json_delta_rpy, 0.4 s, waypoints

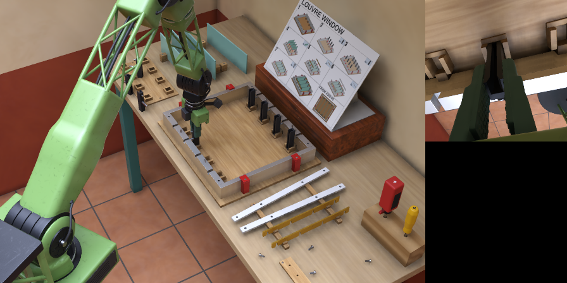R 777 -1 58, 0 0 -100, -51 -86 0, 15. Base. Camera -522 -841 1493, 62 37 -69, 51 -86 -1

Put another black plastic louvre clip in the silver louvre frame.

{"arm": {"position": {"x": 0.0, "y": 0.0, "z": 0.1}, "grip": 0.29}}
